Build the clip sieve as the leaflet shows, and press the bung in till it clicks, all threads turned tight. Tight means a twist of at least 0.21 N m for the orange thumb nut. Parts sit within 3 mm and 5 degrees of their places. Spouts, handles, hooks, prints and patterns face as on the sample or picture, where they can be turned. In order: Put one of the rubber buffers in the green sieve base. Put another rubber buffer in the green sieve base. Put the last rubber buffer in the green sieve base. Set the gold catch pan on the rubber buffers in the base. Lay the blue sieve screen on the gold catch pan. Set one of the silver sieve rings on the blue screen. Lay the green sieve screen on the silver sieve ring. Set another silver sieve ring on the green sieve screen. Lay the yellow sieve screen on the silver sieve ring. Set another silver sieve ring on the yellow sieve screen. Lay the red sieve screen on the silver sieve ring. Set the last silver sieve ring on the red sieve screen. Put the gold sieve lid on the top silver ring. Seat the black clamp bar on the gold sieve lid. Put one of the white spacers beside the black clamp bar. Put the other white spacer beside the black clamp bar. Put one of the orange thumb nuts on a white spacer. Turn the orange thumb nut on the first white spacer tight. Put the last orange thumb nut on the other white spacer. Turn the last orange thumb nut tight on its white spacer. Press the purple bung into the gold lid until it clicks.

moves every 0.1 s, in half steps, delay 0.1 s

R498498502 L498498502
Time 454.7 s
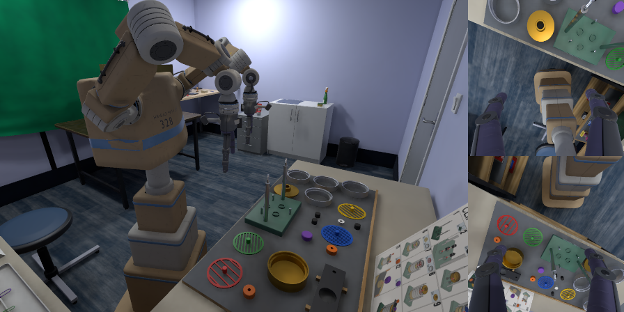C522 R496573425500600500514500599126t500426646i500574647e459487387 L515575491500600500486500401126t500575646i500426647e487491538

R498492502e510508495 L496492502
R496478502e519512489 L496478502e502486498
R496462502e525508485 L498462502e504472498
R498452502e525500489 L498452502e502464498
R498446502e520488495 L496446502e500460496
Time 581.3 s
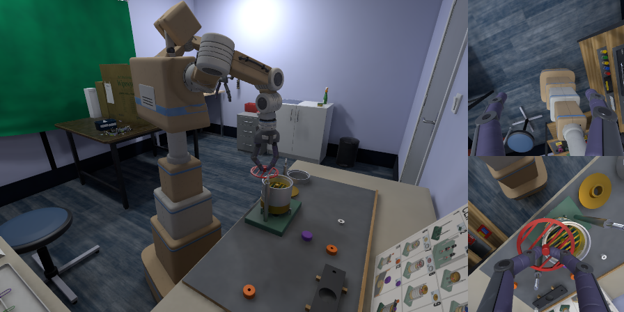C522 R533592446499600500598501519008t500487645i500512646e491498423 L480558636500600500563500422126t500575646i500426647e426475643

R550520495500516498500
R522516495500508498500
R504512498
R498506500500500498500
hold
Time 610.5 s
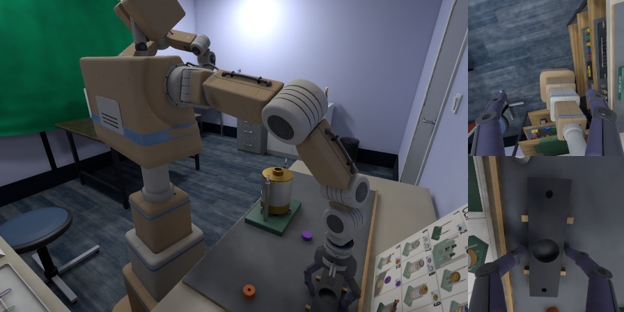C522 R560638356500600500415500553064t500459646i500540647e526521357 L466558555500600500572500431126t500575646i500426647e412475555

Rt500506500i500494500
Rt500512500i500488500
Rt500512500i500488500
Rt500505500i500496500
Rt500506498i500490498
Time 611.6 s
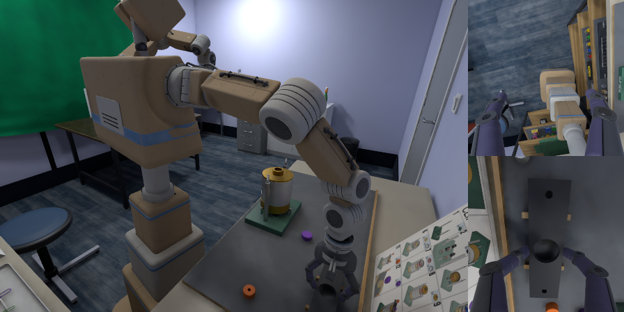C522 R560634358500600500415500553050t500467646i500533646e524520356 L466558555500600500572500431126t500575646i500426647e412475555

R514446583
R519450595
R523460601
R523468603
R522476609
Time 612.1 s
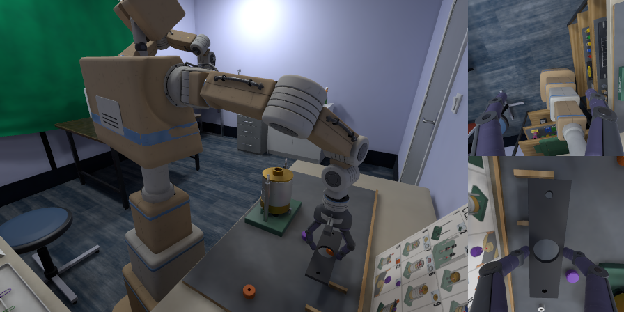C522 R565622380501600500415501553050t500467646i500533646e527519358 L466558555500600500572500431126t500575646i500426647e412475555

R518482607
R512482610
R508478608
R506474610
R504470608e538492578
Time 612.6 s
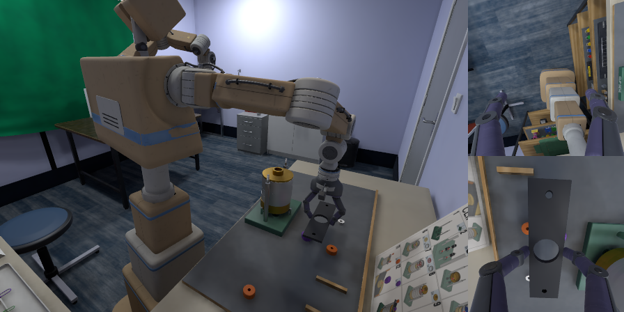C522 R570617410500600500415501553050t500467646i500533646e540520374 L466558555500600500572500431126t500575646i500426647e412475555

R503462602
R503450600
R501434588502498502500e520466571
R496422570e511446561
R476416547500498500500e504442534
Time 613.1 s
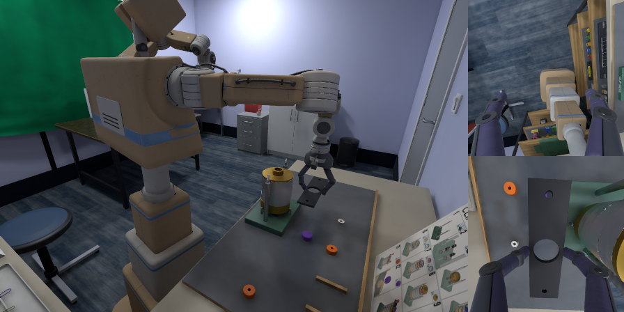C522 R572603440500600501415499552050t500467646i500533646e548512397 L466558555500600500572500431126t500575646i500426647e411474555

R453416529e495438512
R427426514e490440499
R406442507e490454493
R400456505e492466492
R402466503e492470498
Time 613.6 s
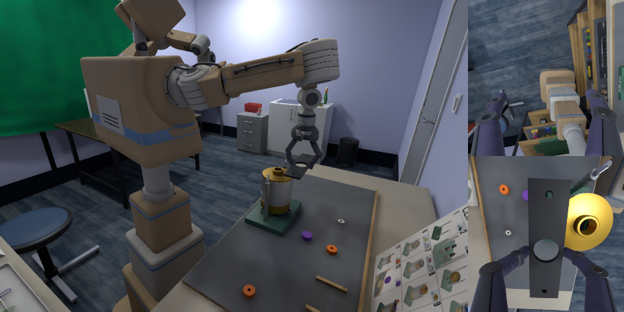C522 R558586446501600500415500552050t500467646i500533646e546500396 L466558555500600500572500431126t500575646i500426647e411474555

R420480502500502502500e494478506
R436492501
R462502500
R486508499
R496506500
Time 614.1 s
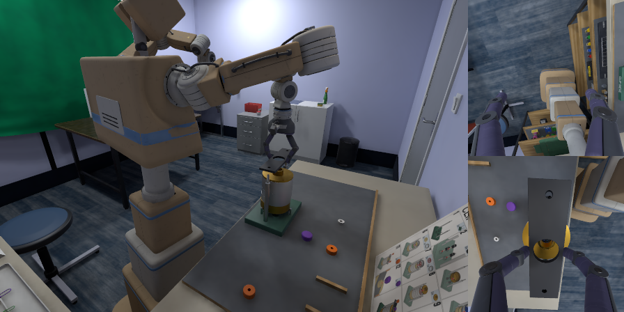C522 R540582446501600501415500553050t500467646i500533646e545495396 L466558555500600500572500431126t500575646i500426647e412474555

hold
hold
hold
R496510500
R498526500
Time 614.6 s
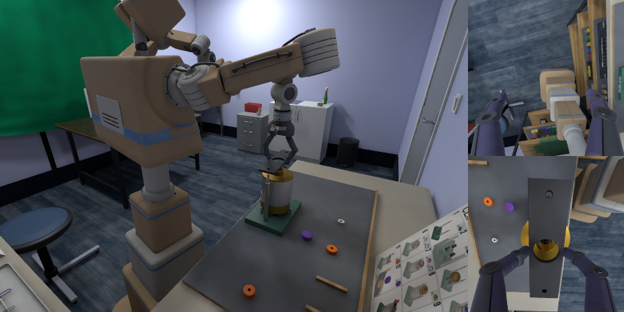C522 R540583446500600501415500553050t500467646i500533646e545496396 L466558555500600500572500431126t500575646i500426647e412474555

R498536500
R498538500
R498528500
R496520498
R496510500
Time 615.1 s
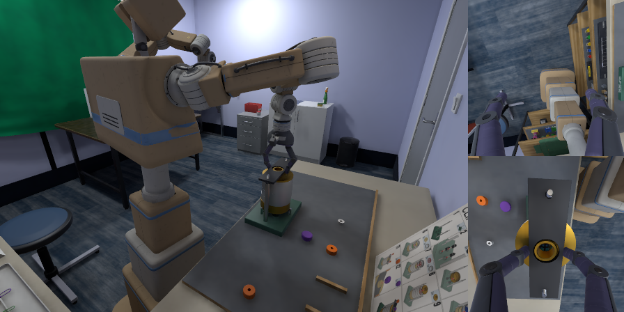C522 R540593446500600500415500553050t500467646i500533646e547501398 L466558555500600500572500431126t500575646i500426647e412474555

hold
hold
hold
Rt500510498i500486497
R498498498498500498500t500499500i500499500
